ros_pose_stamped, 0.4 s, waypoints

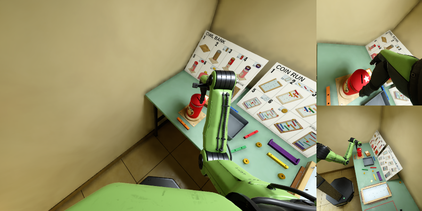R 564 -167 204, 1 -1 -100, 100 -3 1, 61, tips 15 -5 124, 15 97 126, 6 44 74, -10 40 66. Base. Camera 120 7 722, 56 5 -83, 9 -100 0
pose: {position: {x: 0.5641, y: -0.1672, z: 0.2038}, orientation: {x: 0.719, y: 0.695, z: -0.001, w: 0.006}}
gripper: {position: 0.0608}
thumb: {thumb_x: 0.0148, thumb_y: -0.0052, thumb_z: 0.1242}
index: {index_x: 0.0150, index_y: 0.0975, index_z: 0.1262}
middle: {middle_x: 0.0061, middle_y: 0.0437, middle_z: 0.0744}
ring: {ring_x: -0.0099, ring_y: 0.0399, ring_z: 0.0656}
base: {forward: 0.0000, left: 0.0000, turn_left: 0.000}

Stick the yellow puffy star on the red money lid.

pose: {position: {x: 0.6200, y: -0.2046, z: 0.1918}, orientation: {x: 0.767, y: 0.642, z: -0.004, w: -0.010}}
gripper: {position: 0.0334}
thumb: {thumb_x: 0.0156, thumb_y: 0.0155, thumb_z: 0.1077}
index: {index_x: 0.0153, index_y: 0.0809, index_z: 0.1114}
middle: {middle_x: 0.0060, middle_y: 0.0437, middle_z: 0.0743}
ring: {ring_x: -0.0099, ring_y: 0.0400, ring_z: 0.0651}
